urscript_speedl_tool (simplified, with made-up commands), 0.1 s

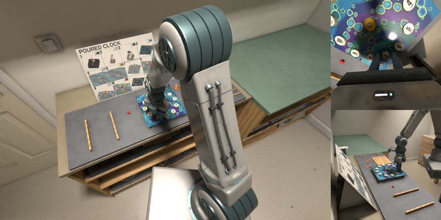R -38 635 433, 0 100 0, 90 0 -44, 32. Base. Camera 696, 0 80 59, 100 0 0

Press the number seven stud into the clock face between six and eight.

speedl(in_tool([0.000, 0.000, 0.000, 0.00, 0.00, 0.00]), a=5)
rq_move(179)
set_base([0.000, 0.000, 0.00])
